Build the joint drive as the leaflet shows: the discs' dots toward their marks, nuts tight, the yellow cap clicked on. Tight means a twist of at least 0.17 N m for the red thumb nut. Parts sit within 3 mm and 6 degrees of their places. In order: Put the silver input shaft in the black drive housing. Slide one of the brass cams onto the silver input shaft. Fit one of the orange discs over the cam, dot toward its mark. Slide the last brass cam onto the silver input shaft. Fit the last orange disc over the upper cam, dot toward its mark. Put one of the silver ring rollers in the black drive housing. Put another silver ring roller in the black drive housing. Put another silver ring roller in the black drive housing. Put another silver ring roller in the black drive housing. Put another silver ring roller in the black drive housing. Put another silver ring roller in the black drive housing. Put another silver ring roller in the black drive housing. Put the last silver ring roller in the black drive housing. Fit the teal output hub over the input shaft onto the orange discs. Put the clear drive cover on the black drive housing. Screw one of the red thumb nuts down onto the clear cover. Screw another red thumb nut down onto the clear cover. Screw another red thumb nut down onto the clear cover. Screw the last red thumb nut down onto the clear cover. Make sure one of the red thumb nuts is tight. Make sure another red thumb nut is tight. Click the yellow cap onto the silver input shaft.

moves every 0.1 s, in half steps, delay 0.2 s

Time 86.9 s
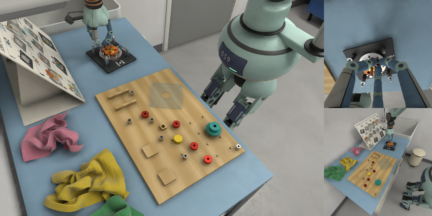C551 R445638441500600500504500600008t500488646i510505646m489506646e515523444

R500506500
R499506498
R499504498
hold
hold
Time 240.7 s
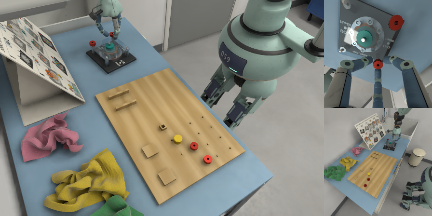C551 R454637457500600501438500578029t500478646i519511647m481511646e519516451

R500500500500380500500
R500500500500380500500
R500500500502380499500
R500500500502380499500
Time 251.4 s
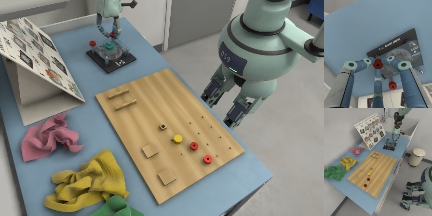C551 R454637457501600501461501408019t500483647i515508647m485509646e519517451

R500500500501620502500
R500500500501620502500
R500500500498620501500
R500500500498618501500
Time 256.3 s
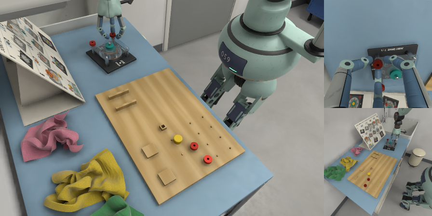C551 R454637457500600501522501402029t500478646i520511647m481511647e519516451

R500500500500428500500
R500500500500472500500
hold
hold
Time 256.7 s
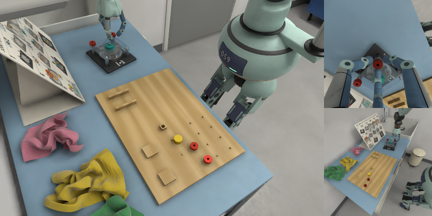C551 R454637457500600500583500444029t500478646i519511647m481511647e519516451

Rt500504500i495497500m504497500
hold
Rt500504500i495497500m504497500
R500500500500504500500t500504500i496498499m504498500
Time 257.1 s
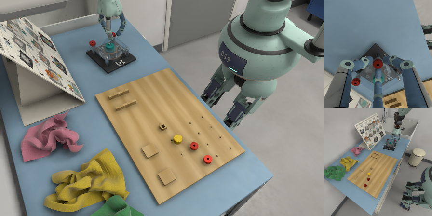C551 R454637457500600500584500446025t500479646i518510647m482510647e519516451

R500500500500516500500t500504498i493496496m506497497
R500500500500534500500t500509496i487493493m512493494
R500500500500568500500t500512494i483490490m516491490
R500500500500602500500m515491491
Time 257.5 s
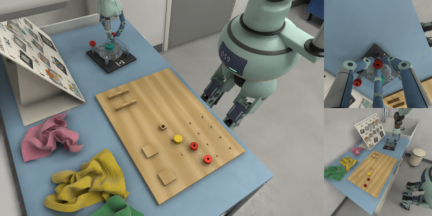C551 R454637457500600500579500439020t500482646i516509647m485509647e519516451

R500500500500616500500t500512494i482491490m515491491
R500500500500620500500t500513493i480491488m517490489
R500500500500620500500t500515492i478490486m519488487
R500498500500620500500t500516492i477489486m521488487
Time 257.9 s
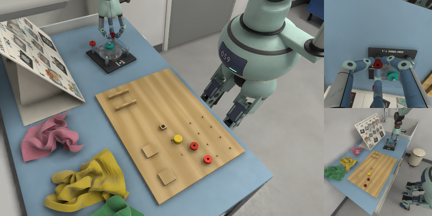C551 R454638457500600501517501401018t500483646i515507646m486508646e519517451

R500498500500618500500
R500498500500620500500
R500498500498622501500
R500498500498620501500
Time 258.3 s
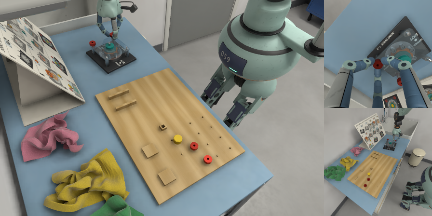C551 R454638457500600501433501426017t500483646i515508646m485508646e519517451

R500498500500620500500
R500498500500618500500
R500498500500620500500
R500498500500620500500
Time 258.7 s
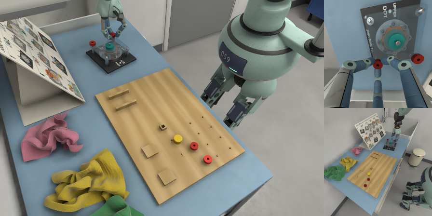C551 R454638457501600501400500506017t500483646i515508646m485508646e519517451

R500498500500620500500
R500498500500616500500
R500498500500590500500t500515492i477491486m521488486
R499498498501566502500t500510495i482495491m514490491
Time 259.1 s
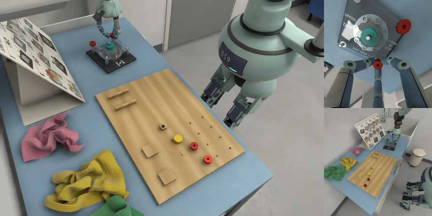C551 R454638457501600501442500581017t500483645i515507646m486509646e519517451

R499498498501554502500t500511495i481495491m514489491
R499498498500552500500t500513494i478493489m515487490
R499498498500552500500t500515493i476491487m517485488
R500500500500552500500t500516492i475491486m517483487
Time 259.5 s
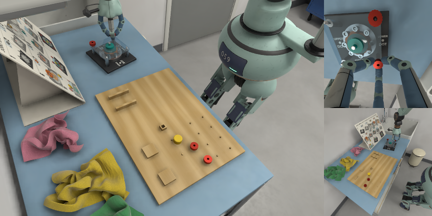C551 R454638457501600501488499599018t500483646i516508646m487511646e519517451

R500500500500552500500i476493486m517481486
R502498499500548500500i476495487m516480486
R502498499500530500500i476497487m515478486
hold
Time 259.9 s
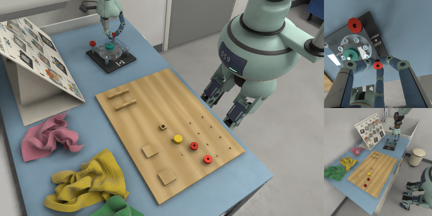C551 R454638457501600501526499596017t500484645i515504646m489513646e519517451

Ri475499487m514476486
hold
R502498499500504500500i474500487m513475486
R502498499500516500500
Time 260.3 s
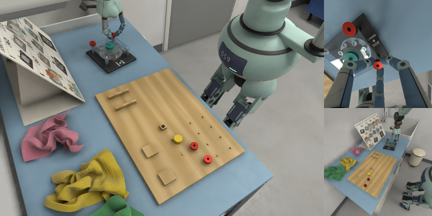C551 R454638457501600501534499594017t500484645i515504646m489513645e519517451

R502498499500526500500t501515492m512474486
R502498499500522500500
hold
Rt501516491i476499487m512473485
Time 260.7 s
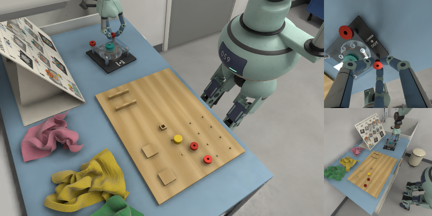C551 R454638457501600501546499589017t500483646i514506646m488512646e519517451

hold
Rt501512494i483496491m512481489
Rt500504498i494500498m504494497
Rt500499500i501500500m500501500
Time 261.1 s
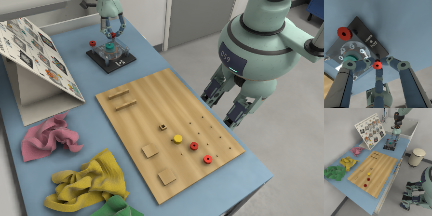C551 R454638457500600501547499588017t500483646i513507646m487511646e519517451

Rt500497500i503502500m497502500
R501500497t500495500i504502500m495502500
Rt500493500i506505500m492500500
Rt500496501i506506500m493499501
Rt500498501i504504501
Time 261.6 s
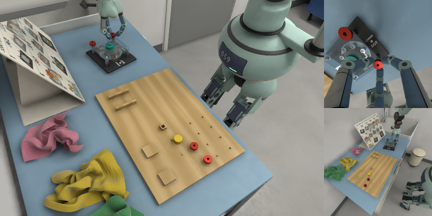C551 R454638457500600501547499588024t500480646i517508646m485514646e519517451

hold
hold
Ri499500500
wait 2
R502482499t500499500i501500500m499500500
R504464495500496500500
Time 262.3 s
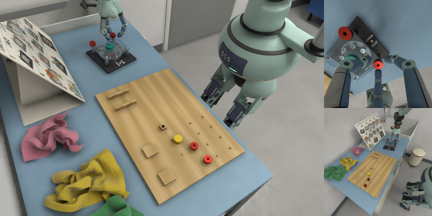C551 R454638457501600501547499588034t500475647i522513647m479513647e519517451

R520462469500484500500
R536472440500470500500t500499500
R548488419500458500500
R555502410500452500500
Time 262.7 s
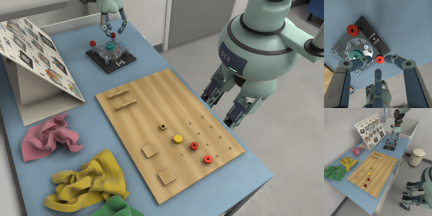C551 R456632454500600501543499590036t500475647i523513647m478513647e522513450

R557508407500450500500
R559510406499450498500
R559510406499450498500
R558510404499450498500
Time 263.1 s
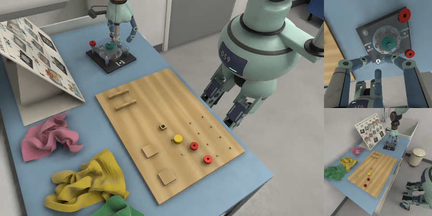C551 R467631436500600501510499599036t500474647i523513647m478513647e529507441

R556508405499450498500
R559510406499450498500
R559510406497450499500
R559508406497450499500
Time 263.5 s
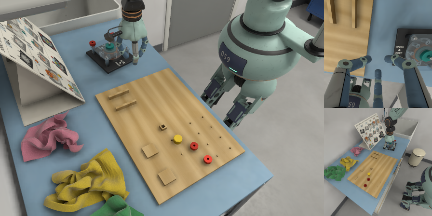C551 R480633415500600501472499596036t500474647i523513647m478513647e534504431

R558508404498450501500
R556510405500450500500
R559510406499450498500
R559508406499452498500
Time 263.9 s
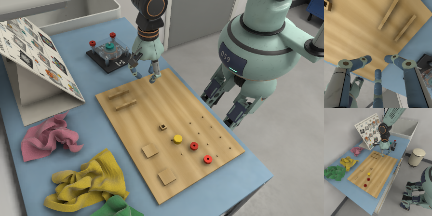C551 R493635394499600501438499579036t500474647i523513647m478513647e540504421

R559508406499450498500
R557510407499450498500
R558510404497450499500
R558510404497450499500
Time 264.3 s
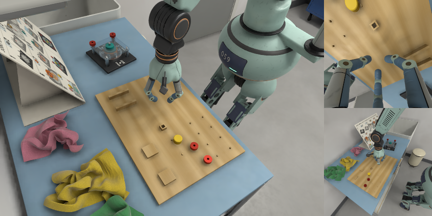C551 R505637374500600501414499550036t500474647i523513647m478513647e545506411

R559508406499450498500
R556510412499452498500
R549510420498458501500
R541512436498466501500
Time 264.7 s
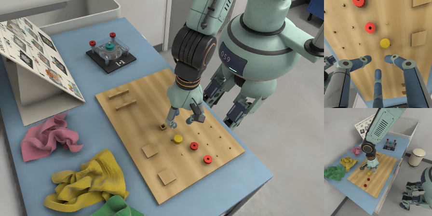C551 R518639353500600501401500515036t500474647i523513647m478513647e550511400

R524514460499480498500
R510516481499490498500
R503510494
hold
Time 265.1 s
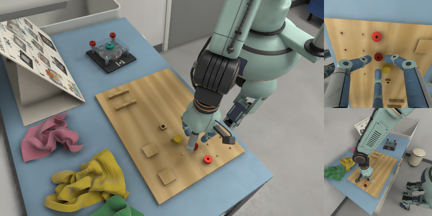C551 R527642339500600501401500489036t500474647i523513647m478513647e554516392

hold
hold
R500512500
R500522500
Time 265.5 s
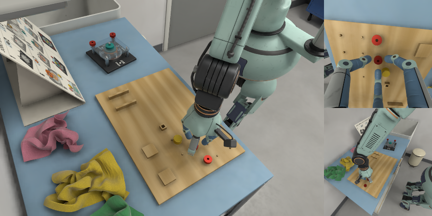C551 R527643338500600501401500488036t500474647i523513647m478513647e554516391

R498522501
R498516501
R500508500
hold
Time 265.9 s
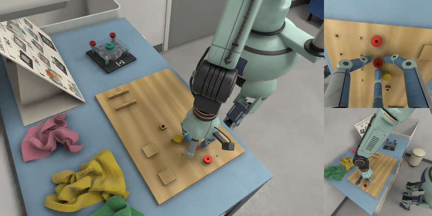C551 R527647339500600501401500488036t500474647i523513647m478513647e553518390

hold
R500502500
Rt500506500i494497500m505497500
Rt500512500i489494500m511494500
Rt500512500m510494500
Rt500504499i494497498m505497498
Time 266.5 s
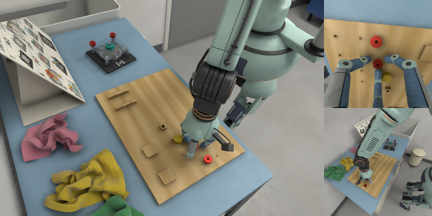C551 R527648338500600501401500488035t500475647i522513647m478513647e553519389

R500502500t500506496i491495495m509495495
Rt500507495i489494493m510493493
Ri491495495m510494495
Rt500507497
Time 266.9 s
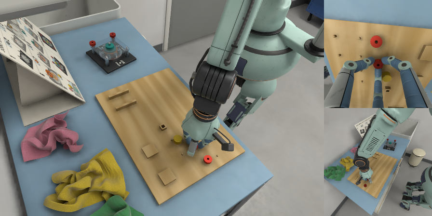C551 R527648338500600501401500488020t500482647i515509647m485509647e553519389

hold
hold
R497484504500496500500
R493468513500488500500
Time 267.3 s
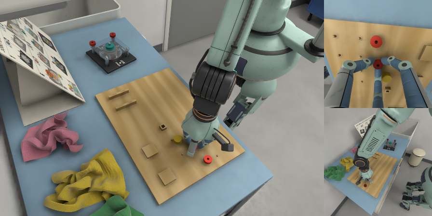C551 R527648338500600501401500488019t500482646i515509646m485509646e552519389

R477466542500468500500
R460474571500448500500
R451482587500434500500
R446488596500426500500
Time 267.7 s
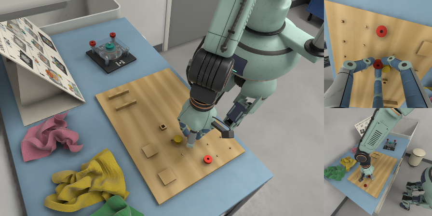C551 R524642344500600500404500471019t500482646i515509646m485509646e552515393

R446490596501424502500
R445490597501424502500
R446490599501422502500
R445490597501424502500
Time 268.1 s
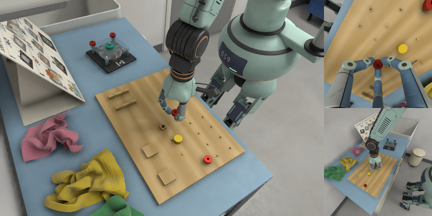C551 R512639365500600500433500425019t500482646i515509646m485509646e548508405

R445490597503422501500
R445490597503422501500
R445490597502422499500
R445490597502422499500
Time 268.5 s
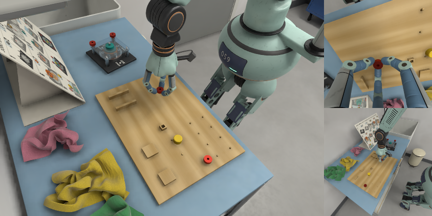C551 R500637386500600499484499401019t500482646i515509646m485509646e543505416

R446490596501424502500i492495496m509494495
R445490597501424502500
R446490596503424501500
R445490597503422501500
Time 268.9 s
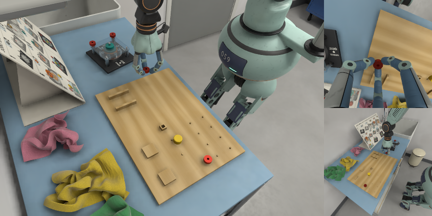C551 R489635407501600499540499408019t500482646i515508646m485509646e538503426

R445490597501422502500
R447492593501426502500
R454496581503436501500
R464502564503448501500
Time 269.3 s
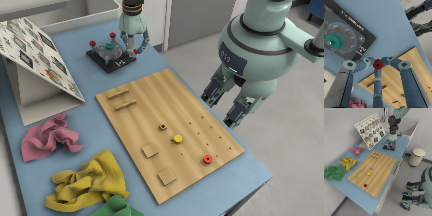C551 R477633428501600499583499445019t500482646i515508646m485508646e533504436

R478510539501468502500
R490514519501484502500
R496510505
R498504501
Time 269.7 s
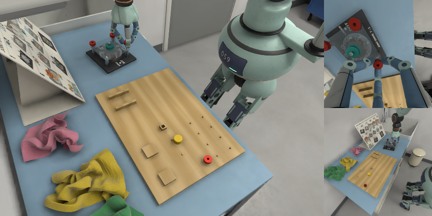C551 R470634440501600500597499474019t500482646i515508646m485508646e529507442

hold
hold
R499502498
R499506498
R500510500
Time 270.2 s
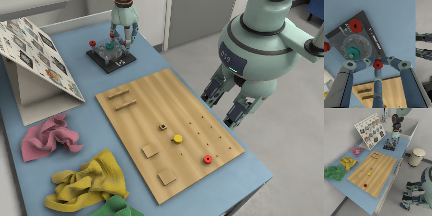C551 R470635440500600500597500475019t500482646i515508646m485508646e528507443

R500510500
R500506500
hold
Rt500508497i493495496m508493496
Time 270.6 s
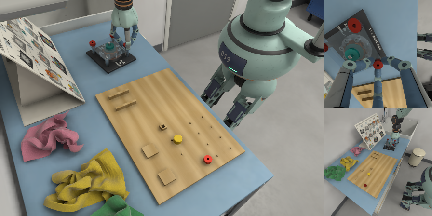C551 R470637440500600501597500475019t500482646i515508646m485508646e527508442

hold
R500502500500504500500
R500502500500520500500
R500502500500542500500
R500502500500574500500
R500502500500602500500
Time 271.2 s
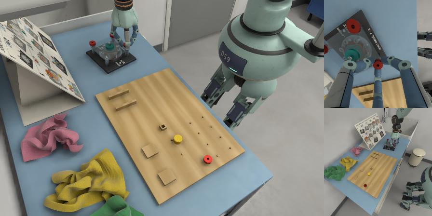C551 R470637440500600501595500469019t500483646i516508646m485509646e527508442

R500502500500618500500
R500502500500622500500
R500502500500620500500
R500500500500620500500
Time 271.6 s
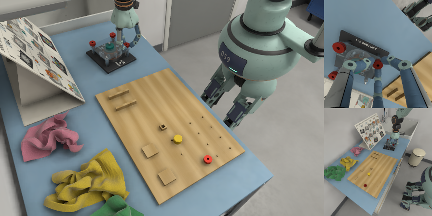C551 R470637440500600501553500415019t500482646i516507646m485509646e527508442

R500500500499620498500
R500502500499622498500i492497497
R500502500500620500500
R500500500500618500500
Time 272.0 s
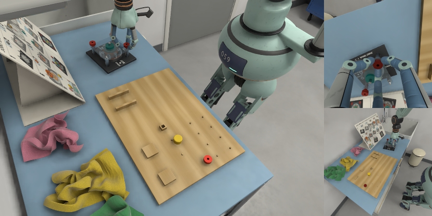C551 R470637440500600501467501406019t500482646i516507646m485509646e527509442

R500500500500618500500
R500502500500620500500
R500502500500620500500
R500500500500622500500
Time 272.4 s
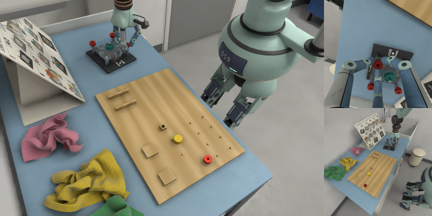C551 R470637440501600501406501466019t500483646i515508646m485509646e527509442

R500500500500622500500
R500502500501620502500
R500502500501618502500
R500500500498620501500
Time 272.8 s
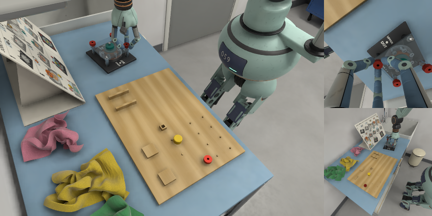C551 R470637440501600501415501553019t500483646i515508646m485509646e527509442

R500500500498620501500
R500500500500620500500
R500500500500620500500
R500502500500620500500
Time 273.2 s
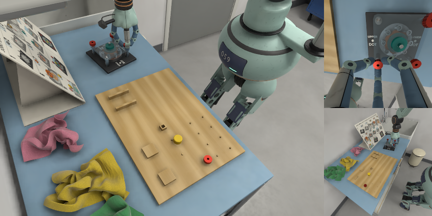C551 R470637440500600500488500599019t500483646i515508646m485509646e527508443

R500500500500620500500
R500500500500616500500
R500500500500588500500
R500500500500558500500i492497497m508492495
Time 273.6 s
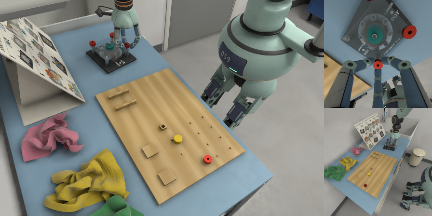C551 R470637440500600500570500571019t500483646i515508646m485509646e527508443

R500500500500530500500
hold
hold
Rt500506497i494498497m506494496
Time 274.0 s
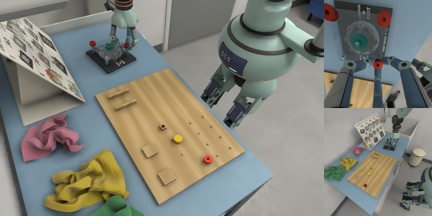C551 R470637440500600500595500531019t500483646i515508646m485508646e527508443

R500500500500496500500t500502499i498499499m502498499
R500500500500484500500t500499500i501500500m499501500
R500500500500466500500t500497500i503501500m497502500
R500500500500432500500t500496500i503502500m497502500
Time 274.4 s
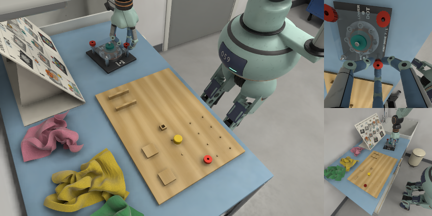C551 R470637440500600500595500531020t500482646i515509646m484508646e527508443

R500500500500400500500
R500500500500384500500i502501500
R500500500500378500500
R500500500500380500500
